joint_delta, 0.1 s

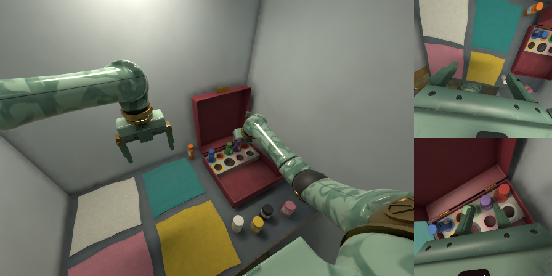R joints 32 30 -9 68 47 -77 33, 591 -455 140, 51 -12 -85, -25 -97 -1, 45. L joints 104 3 -101 74 135 -100 100, 474 -27 355, 0 0 -100, 0 -100 0, 110. Torso joints 449. Camera 109 -37 697, 68 -32 -66, -43 -90 0

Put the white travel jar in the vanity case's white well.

R452485513583463441614500 L500501500502500500501500
